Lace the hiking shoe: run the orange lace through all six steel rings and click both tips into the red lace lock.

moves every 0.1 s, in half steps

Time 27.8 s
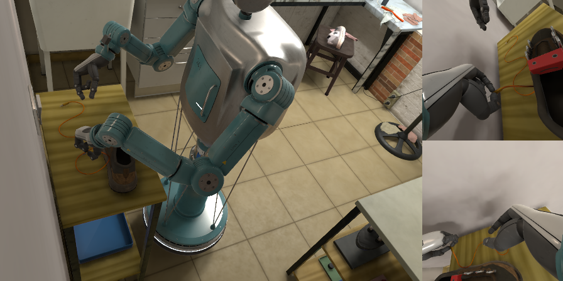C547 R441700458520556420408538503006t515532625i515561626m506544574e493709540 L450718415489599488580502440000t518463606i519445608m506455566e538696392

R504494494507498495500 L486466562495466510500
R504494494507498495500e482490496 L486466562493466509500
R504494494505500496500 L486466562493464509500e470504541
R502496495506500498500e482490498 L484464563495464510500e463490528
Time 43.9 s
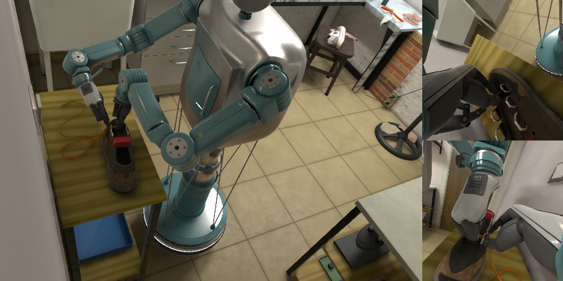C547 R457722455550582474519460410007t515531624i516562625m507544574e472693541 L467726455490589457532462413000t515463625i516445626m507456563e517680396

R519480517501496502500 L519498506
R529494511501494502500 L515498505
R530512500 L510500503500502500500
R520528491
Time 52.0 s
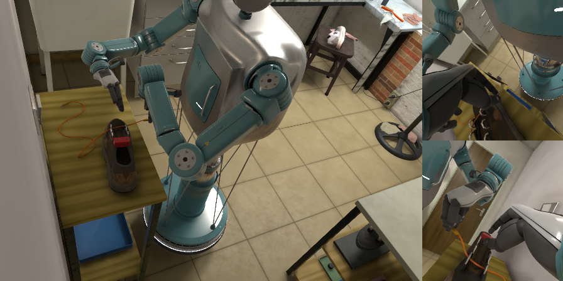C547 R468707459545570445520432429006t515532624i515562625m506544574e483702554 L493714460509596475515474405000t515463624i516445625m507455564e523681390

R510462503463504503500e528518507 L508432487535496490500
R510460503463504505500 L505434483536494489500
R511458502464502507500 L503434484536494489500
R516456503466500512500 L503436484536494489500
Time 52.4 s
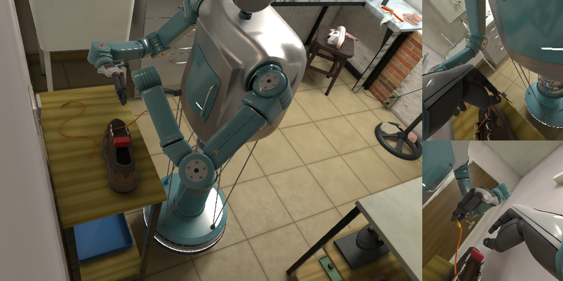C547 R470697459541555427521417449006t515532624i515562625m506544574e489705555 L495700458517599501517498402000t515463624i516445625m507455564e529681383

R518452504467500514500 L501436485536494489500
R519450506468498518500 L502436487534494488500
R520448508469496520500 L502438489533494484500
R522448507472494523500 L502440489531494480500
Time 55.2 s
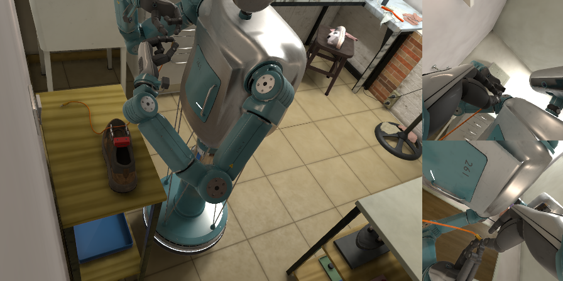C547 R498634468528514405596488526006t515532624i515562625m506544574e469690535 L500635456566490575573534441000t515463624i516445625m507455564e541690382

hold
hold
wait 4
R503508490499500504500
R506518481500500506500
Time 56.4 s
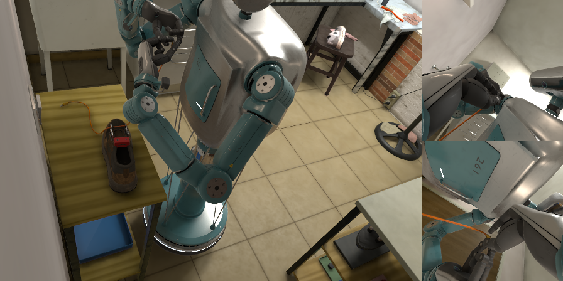C547 R500639462527515405596493526006t515532624i515562625m506544574e471691532 L500635456566490575573534441000t515463624i516445625m507455564e541690382

R503504490
hold
R500500500
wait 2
Rt500504500i500496500
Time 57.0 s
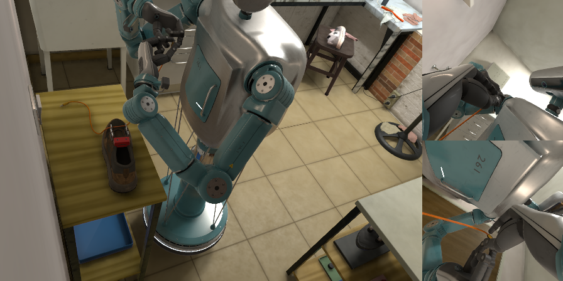C547 R501639461527515405596493526006t515532624i515562625m506544574e471692532 L500635456566490575573534441000t515463624i516445625m507455564e541690382

hold
Ri500496500
Rt500503500i500496500
Rt500503500i500496500 Lt501491497i501507498m500500499
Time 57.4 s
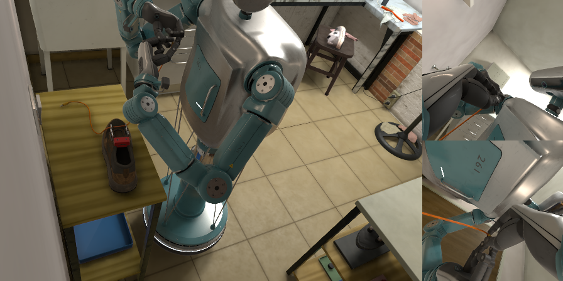C547 R501639461527515405596493526000t515536624i516557625m506544574e471692532 L500635456566490575573534441000t515463624i516445625m507455563e541690382

Rt500503500i500496500
Rt500502499i500497499
Rt501506498i501494497m500500498
Rt501510497i502490496m500500497
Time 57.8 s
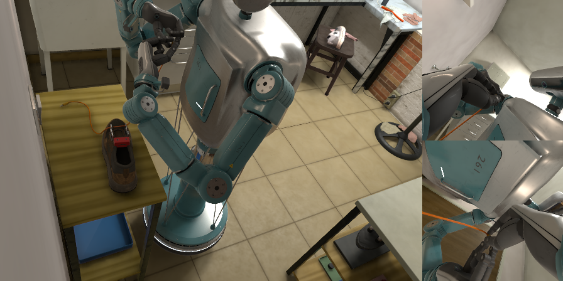C547 R501639461527515405596493526000t515537624i516555625m506544573e471692532 L500635456566490575573534441000t515462624i516444626m507455563e541690382

Rt501510497m500500497
Rm500500497
Rm500500497
Rm500500497
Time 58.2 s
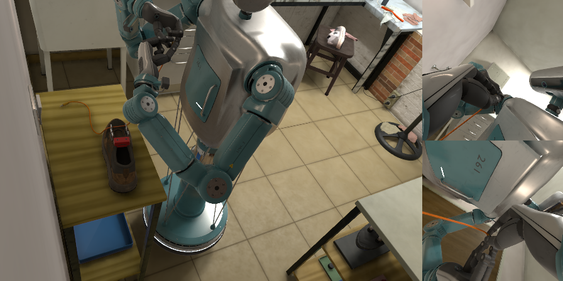C547 R501639461527515405596493526000t515537624i517555625m506544569e471692532 L500635456566490575573534441000t515462624i516444626m507455563e541690382

Rt501510497m500500497
hold
Rm500500497 Lt501494498i501507498
Lt500498499i500502499
Rm500500497 Lt500501500i500499500
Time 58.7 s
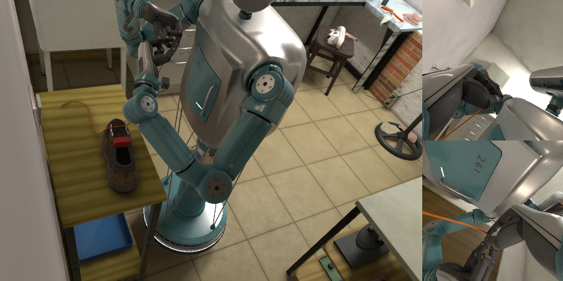C547 R501639461527515405596493526000t515538624i517555625m506544565e471692532 L500635456566490575573534441000t515463624i516444626m507455563e541690382

Lt500501500
Lt500502500i500498500
Lt500502500i499497500
Lt500503500i499496500
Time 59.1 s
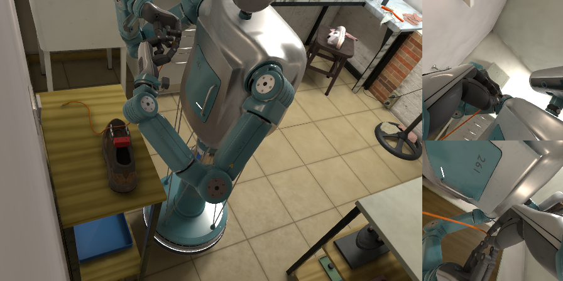C547 R501639461527515405596493526000t515538624i517555625m506544563e471692532 L500635456566490575573534441002t515465624i516442626m507455563e541690382

Li499496500m500501503
hold
Li500499500m500501507
Lm500501504
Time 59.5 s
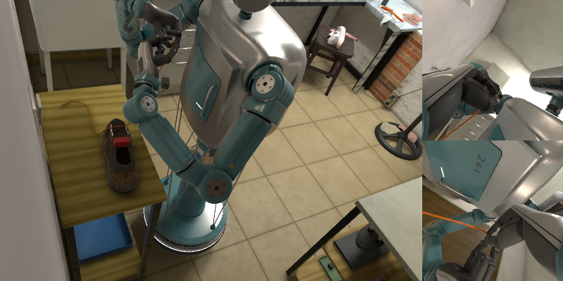C547 R501639461527515405596493526000t515538624i517555625m506544563e471692532 L500635456566490575573534441005t515467624i515438626m507456567e541690382

hold
L497498499t500501501m499500502
L491494486
R498502501500502500500 L482494473499500503500m500500502
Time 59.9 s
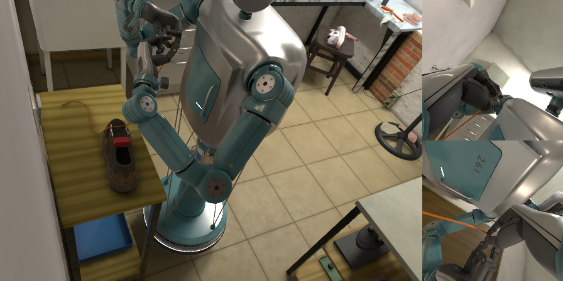C547 R501639461527515405596493526000t515538624i517555625m506544563e471692532 L500635455565490575573534441006t515468625i515438626m506457570e541690382

R493516498505508496500 L473506467493500509500m500500502
R488534496512514493500 L466520470489498517500m500500502
R482550496517518489500 L462536477485498523500m500500502
R478558497523522487500 L462546484480498528500m500500502
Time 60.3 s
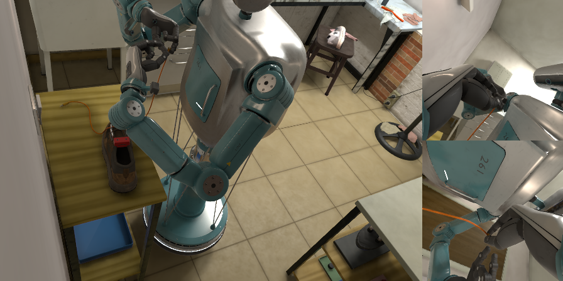C547 R498646460520521404598487517000t515538624i517555625m506544563e473695537 L493639449565502576570538439006t515468625i515438626m506457572e537687382

R477562495525526487500 L464552489479498531500e476478498
R477562495525526487500 L467552491479498531500e478480497
R479562495523524487500 L469554492477498530500
R479562495525524487500 L470554494477498530500
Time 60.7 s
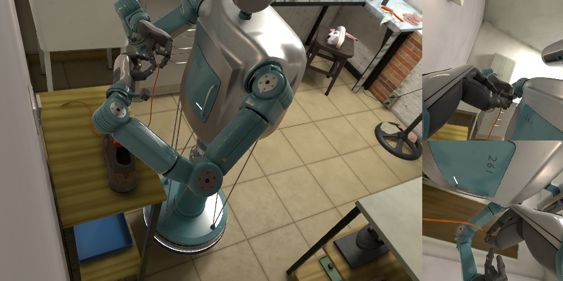C547 R493658459507535406597477499000t515538624i517555625m506544563e478699546 L487649447562524575563543435006t515468625i515438626m506457574e532683382

R479560495525524487500 L469554496477498530500
R480560497527524486500t502510497m500501499 L469556496477498530500
R482560496527522486500 L468558494473500527500
R483558495527520486500 L468560494473502525500
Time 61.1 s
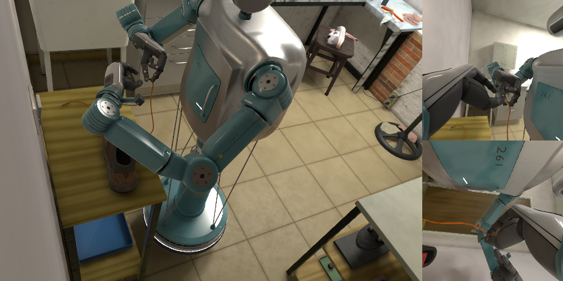C547 R488673459495553416592469475000t515538624i517555625m506545563e481701552 L479664445552551568553543427006t515468625i515438626m506457574e528680383

R486558497529518487500 L466560495470502523500
R489558498531518487500 L466562495469504520500
R491558499531518487500 L468560494467504516500
R492556501531516487500 L469560496467506514500
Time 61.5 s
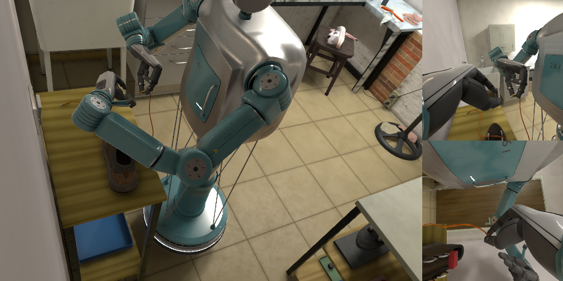C547 R485686459491571430584467456000t516538624i517555625m506545563e482701554 L472678444545571554546533417006t515468625i515438626m506457574e524677385

R492554503531514487500 L469560496464506513500
R494552500531512487500 L469560496464506511500
R494554500531512485500 L471558496465506508500
R492552496531512485500 L471556496464506507500
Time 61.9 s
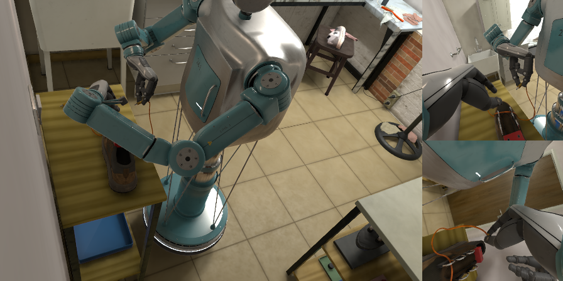C547 R484696459493584446577470443000t516538624i517555625m506545563e481700554 L466689442541584534540517410006t515468625i515438626m506457574e518673388

R488554496532510482500 L471556496463506505500
R480554492531508480500 L471556498463506505500
R470554487528508477500e494498466 L473556497463506505500
R459548481523506477500 L473556497463506505500
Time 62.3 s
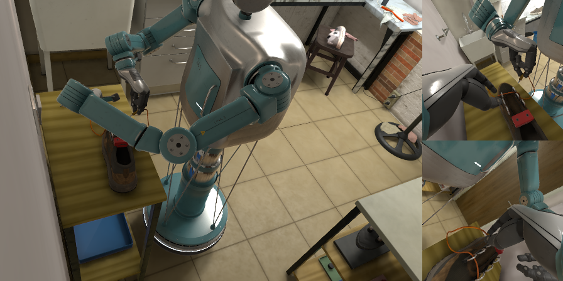C547 R480710459504595469567474431000t516538624i517555625m506545563e479700549 L459703440539592506535491407006t515468625i515438626m506457574e513669394

R453540476516504475500 L473554497465506504500
R451530475511502477500 L475552496469506503500
R461520480507500483500 L480540499475504502500
R474514486505500490500 L487528498484504502500
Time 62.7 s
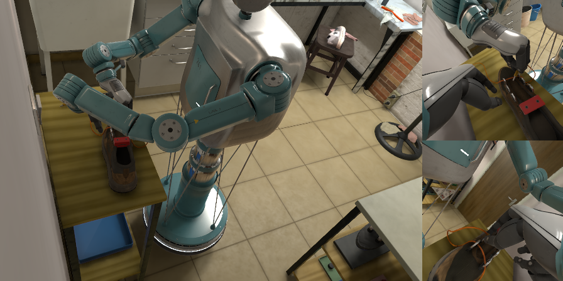C547 R471716455519595477562470427000t516538624i517555625m506545563e476698540 L454713439538591484532471410006t515468625i515438626m506457574e508666401

R487508492502500495500 L493514498491502503500
R495502498
hold
hold
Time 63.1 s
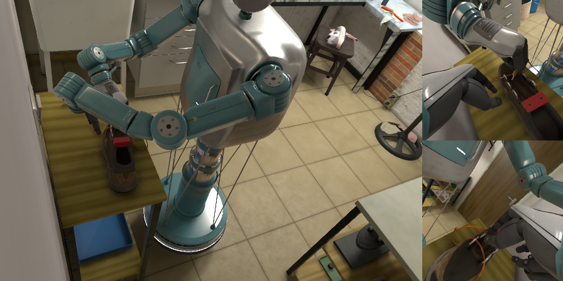C547 R470717454522595478561469427000t516538624i517555625m506545563e476697538 L453715438536591480531468411006t515468625i515438626m506457574e507666402

hold
hold
hold
hold
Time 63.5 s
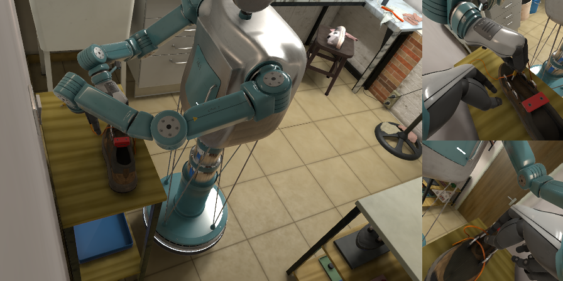C547 R470717454522595478561470427000t516538624i517555625m506545563e476697539 L453715439536591480531468411006t515468625i515438626m506457574e507666402

hold
hold
hold
hold
hold
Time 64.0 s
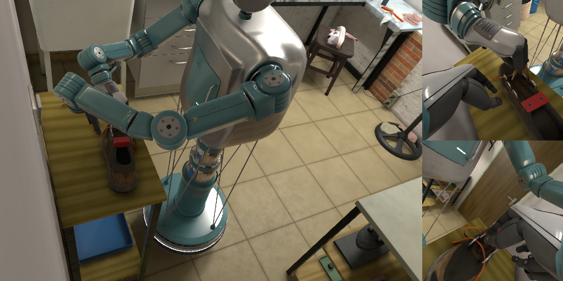C547 R470717454522595478561470427000t516538624i517555625m506545563e476697539 L453715439536591480531468411006t515468625i515438626m506457574e507666402

R496508495498506501500 L502502506
R491516488497512503500 L502504512
R493516486496518506500 L504506518
R495512487496522506500 L507506521501498497500
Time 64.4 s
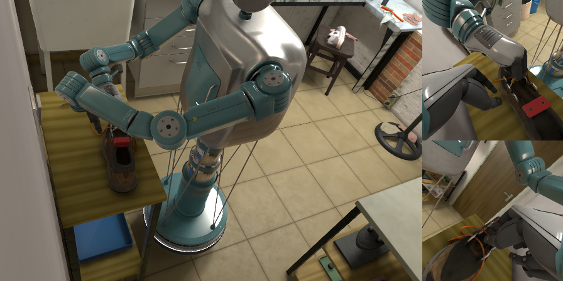C547 R468720451517595475555469422000t516538624i517555625m506545563e477698539 L454716441536591480531468411006t515468625i515438626m506457574e507667403

R496510489496522506500 L510510522e501502502
R497508491495522508500 L509512520e502504499
R497506491495522508500 L509512514
R499504492496522508500 L511514507
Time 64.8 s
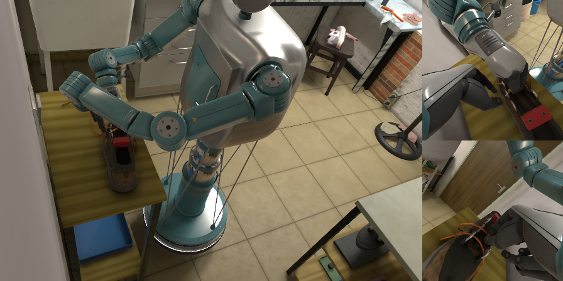C547 R467722449507595470543470415000t516538624i517555625m506545563e481702543 L456718445537591481532468411006t515468625i515438626m506457574e507668403

R497504492496522508500 L511512502
R497504492495522508500 L511510500
R495504493496524508500 L510512498
R495502491497522510500 L513514500
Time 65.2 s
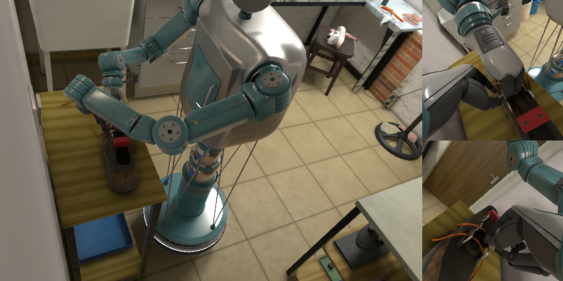C547 R466722447497594467530469410000t516538624i517555625m506545563e486704546 L458721445537591481532468411006t515468625i515438626m506457574e509670402

R493502492498520507500 L510512498
R494500494498518505500 L508510499
R494500496 L506508498
L504504501
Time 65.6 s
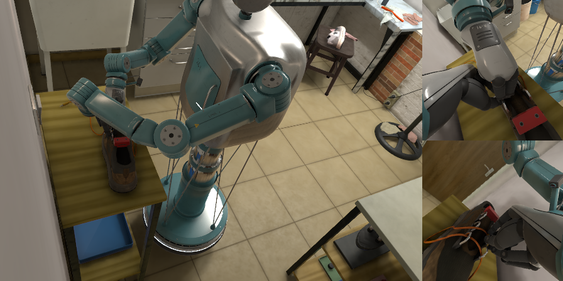C547 R465722446490594466522469408000t516538624i517555625m506545563e489706546 L460723444537591481532468411006t515468625i515438626m506457574e510672400

hold
hold
L500502500t501500499
hold
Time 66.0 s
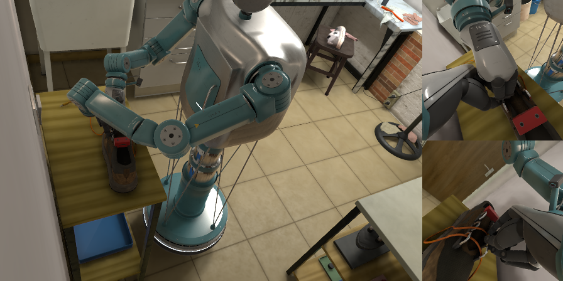C547 R465722446490594466523469408000t516538624i517555625m506545563e488706546 L460723445537591481532468411005t515468624i515438626m506457574e511672400

hold
Lt501496500i501506500
Lt500497501
Lt500497501i500507500
